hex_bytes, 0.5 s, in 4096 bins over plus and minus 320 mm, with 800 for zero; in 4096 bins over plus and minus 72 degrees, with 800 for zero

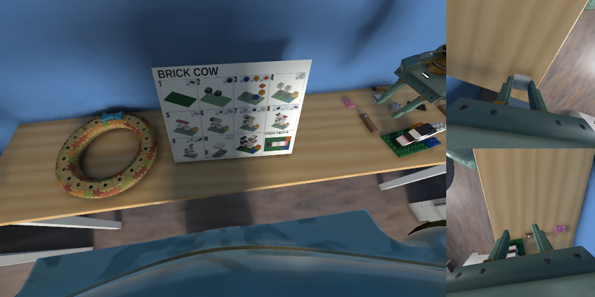R 474 345 320, 0 100 1, -29 0 96, 47. L -721 493 69, 0 100 1, 30 1 -96, 31. Base. Camera 529, 0 88 47, 100 0 0

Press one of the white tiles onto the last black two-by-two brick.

80080080080080080093BA4D83C6C9800807800FF1800800800
